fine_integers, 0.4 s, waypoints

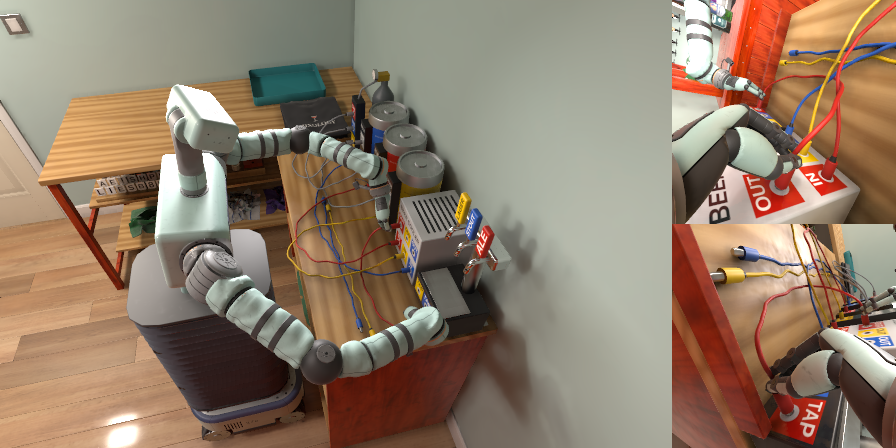R 572 -303 47, 36 1 -93, -22 97 -7, 1, tips 13 31 106, 21 45 106, 6 45 106. L 580 18 132, 36 -2 -93, 24 97 7, 1, tips 14 -31 104, 20 -44 106, 6 -44 105. Base. Camera 212 -846 1114, 15 67 -72, 97 -23 -1
57214,-30337,4701,-3180,27516,-394,144,1318,3100,10589,2090,4524,10649,582,4485,10561,57978,1772,13211,3558,27450,347,58,1400,-3097,10430,2037,-4390,10587,643,-4439,10493,0,0,0

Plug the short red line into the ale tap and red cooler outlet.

58687,-30288,5022,-3171,27474,-390,0,1363,4396,10191,1876,3508,10281,469,3989,10351,59390,1730,13479,3501,27439,376,0,1750,-6386,8561,1451,-2535,9674,326,-2809,9475,-36,0,-4
